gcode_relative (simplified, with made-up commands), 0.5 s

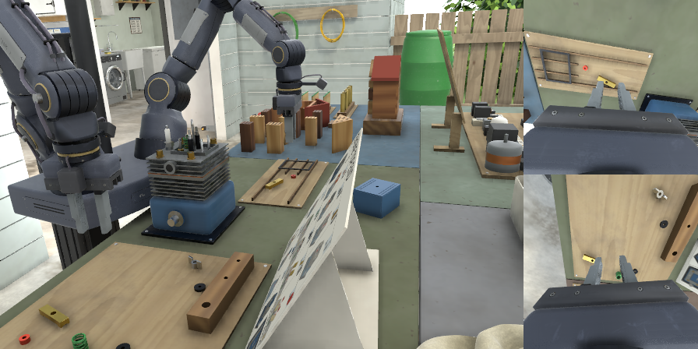R 355 -370 150, -1 1 -100, 93 36 0, 32. L 446 242 154, 0 0 -100, 22 -98 0, 26. Base. Camera 926 -806 462, -45 82 -34, 88 47 -5

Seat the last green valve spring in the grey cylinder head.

T1 G91 G1 X46.4 Y-86.4 Z-56.1 A-0.2 B0.0 C-9.3 S31.7
T2 G91 G1 X0.1 Y-0.4 Z0.1
